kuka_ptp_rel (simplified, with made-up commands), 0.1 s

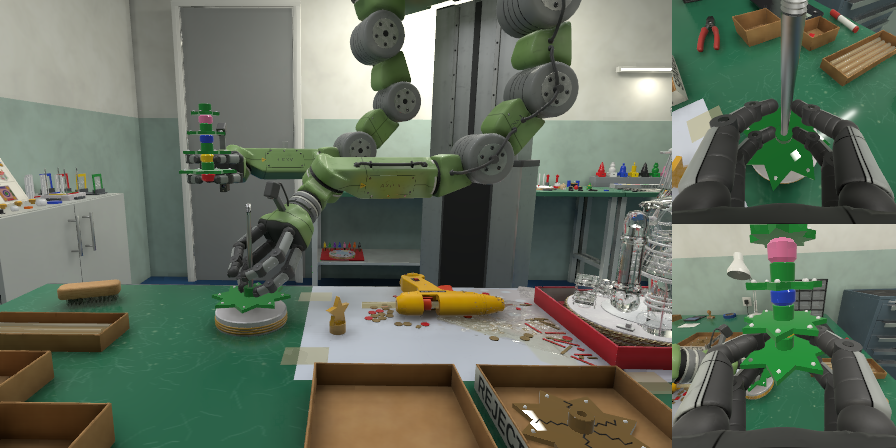R joints 26 -21 53 59 116 -89 27, 574 -173 231, 67 74 0, 74 -67 0, 18, tips 18 -16 146, 18 18 146, -18 17 146, -18 -16 146. L joints -35 -7 37 60 117 64 -47, 610 2 72, 81 15 -57, 18 -98 0, 13, tips 18 15 147, 18 -14 147, -18 -16 147, -18 16 147. Torso joints 722. Base. Camera 936 532 270, -69 -70 -18, -72 70 1

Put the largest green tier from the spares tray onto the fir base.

R: GRIP(2.8)
L: PTP_REL {A1 -0.01, A2 0.45, A3 -0.73, A4 -0.53, A5 -0.24, A6 -0.66, A7 0.95}
L: GRIP(16.9)
L: SET_thumb({thumb_x -0.5, thumb_y 3.1, thumb_z 0.1})
L: SET_index({index_x 0.0, index_y -3.1, index_z 0.0})
L: SET_middle({middle_x 0.0, middle_y -1.8, middle_z 0.9})
L: SET_ring({ring_x 0.0, ring_y 1.3, ring_z -0.8})
